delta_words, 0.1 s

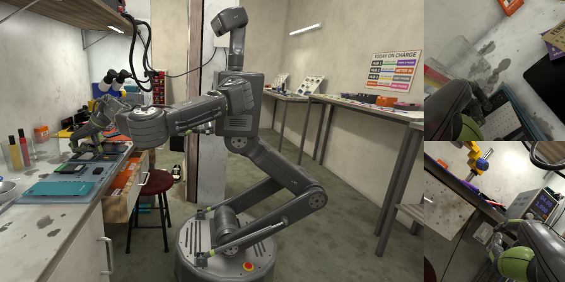R -194 434 1417, -70 70 -9, -70 -71 -9, 0, tips 33 78 95, 29 110 121, 6 40 64, -10 38 59, -22 38 54. L -444 335 804, -1 100 0, 100 1 -1, 27, tips 16 -18 106, 16 -75 108, 7 -44 74, -10 -40 66, -21 -39 59. Base. Camera 1071, 2 30 95, 100 -5 0

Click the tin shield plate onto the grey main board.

Rt500499500i500500500m500500501r500500500l500500500 L right 1 down 5 tipaway 0 open 1t500500500i500500500m500500500r500500500l500500500
